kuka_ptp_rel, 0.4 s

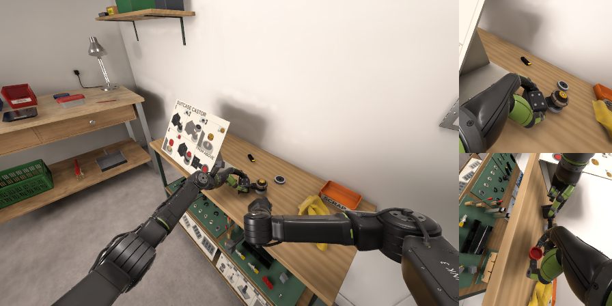R joints 68 30 -95 109 -164 94 -128, 501 -148 20, 20 -58 -79, 95 32 0, 14, tips 17 26 107, 17 65 109, 7 45 63, -10 42 56, -22 42 51. L joints 53 1 -39 42 76 -37 14, 660 -84 40, -9 -81 -57, -99 12 -1, 45, tips 15 -17 124, 23 -77 126, 7 -78 125, -10 -43 56, -22 -41 51. Torso joints 388. Base. Camera 113 -4 575, 82 -2 -57, -3 -100 0

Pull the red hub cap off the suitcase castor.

R: PTP_REL {A1 7.74, A2 -8.89, A3 -16.77, A4 -3.61, A5 0.24, A6 8.71, A7 5.65}
R: GRIP(0.0)
L: PTP_REL {A1 -0.02, A2 0.02, A3 -0.01, A4 0.05, A5 -0.02, A6 0.01, A7 0.03}
L: GRIP(30.0)
